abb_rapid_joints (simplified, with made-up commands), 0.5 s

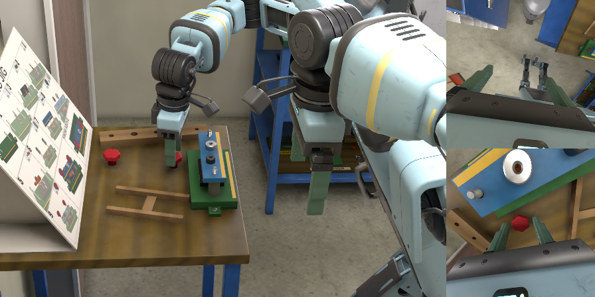R joints 113 57 -96 116 -96 83 -107, 449 -271 37, 0 -1 -100, 24 97 -1, 50. L joints 13 129 56 129 -38 90 -117, 285 230 335, 0 0 -100, 0 -100 0, 110. Torso joints 409. Base. Camera 486 960 876, -10 -83 -56, -100 9 5
T_ROB_R: MoveAbsJ [113.0,57.3,-95.9,115.9,-95.6,83.2,-107.2], v10, fine, tool0;
T_ROB_R: g_MoveTo 50.4;
T_ROB_L: MoveAbsJ [13.3,128.7,55.7,129.3,-38.0,90.1,-116.5], v10, fine, tool0;
T_ROB_L: g_MoveTo 110.0;
Set_torso [409.1];
Set_base [0.0,0.0,0.0];

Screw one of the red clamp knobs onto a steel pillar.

T_ROB_R: MoveAbsJ [112.6,57.2,-96.1,115.8,-96.0,82.8,-107.2], v10, fine, tool0;
Set_base [0.0,0.1,0.0];
